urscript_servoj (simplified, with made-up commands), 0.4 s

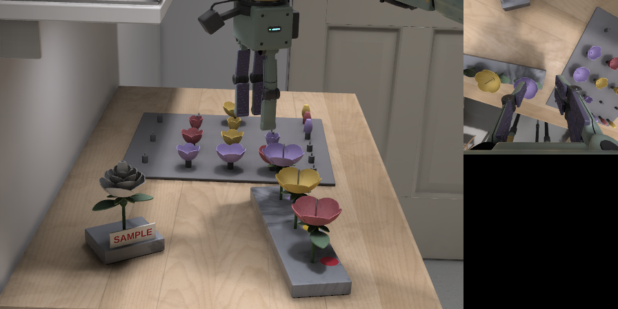R joints -71 115 74 98 62 101 -54, 670 128 992, -1 1 -100, 36 -93 -1, 53. Torso joints 574. Base. Camera 702 1134 1327, 0 -93 -37, -100 -1 3
servoj([-1.2413, 2.0109, 1.2910, 1.7136, 1.0884, 1.7685, -0.9453])
rq_move(143)
set_torso([0.574])
set_base([0.000, 0.000, 0.0000])

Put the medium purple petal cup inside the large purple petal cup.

servoj([-1.0503, 2.0017, 1.3718, 1.7275, 1.1044, 1.6855, -1.0547])
